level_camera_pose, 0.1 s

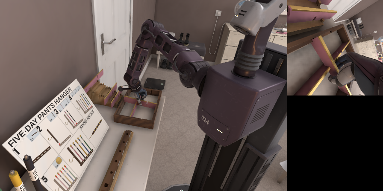R 24 666 947, 31 91 -28, 18 23 96, 15, tips 13 26 104, 20 53 105, 5 53 105, -8 34 56, -18 33 50. Base. Camera 1467, 3 54 84, 100 -6 0
R506667487531591472518523596015t500500500i500500500m500500500r500500500l500500500 B500500500

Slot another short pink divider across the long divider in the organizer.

R506665487531591472518523596015l500499499
